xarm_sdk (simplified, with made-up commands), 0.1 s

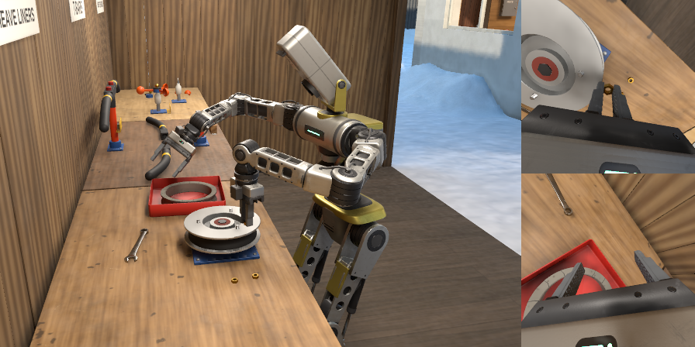R 541 -330 170, 71 5 -71, 58 -61 54, 90. L 452 177 142, 0 0 -100, -11 99 0, 16. Base. Camera 1026 1362 753, -44 -84 -33, -89 46 0
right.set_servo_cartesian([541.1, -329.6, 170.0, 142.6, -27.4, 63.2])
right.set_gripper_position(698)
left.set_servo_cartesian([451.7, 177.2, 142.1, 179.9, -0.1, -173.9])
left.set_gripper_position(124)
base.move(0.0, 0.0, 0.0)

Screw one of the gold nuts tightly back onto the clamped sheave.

right.set_servo_cartesian([541.1, -329.6, 170.1, 142.6, -27.4, 63.2])
left.set_servo_cartesian([477.4, 137.9, 141.1, 180.2, 0.2, -146.9])
left.set_gripper_position(58)
base.move(-0.1, 0.0, 0.0)
